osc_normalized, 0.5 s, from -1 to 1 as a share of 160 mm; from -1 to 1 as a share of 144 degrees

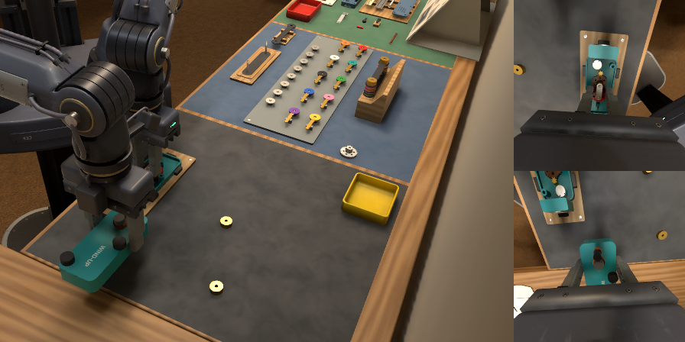R 581 22 73, 0 0 -100, 74 67 0, 57. L 418 105 43, 0 0 -100, -75 -67 0, 23. Base. Camera 1118 -32 643, -68 34 -65, 39 92 7

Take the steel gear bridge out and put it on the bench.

[0.000, 0.000, 0.000, 0.000, 0.000, 0.000, 0.05, 0.000, 0.000, 0.000, 0.000, 0.000, 0.002, 0.87, 0.000, 0.000, 0.000]
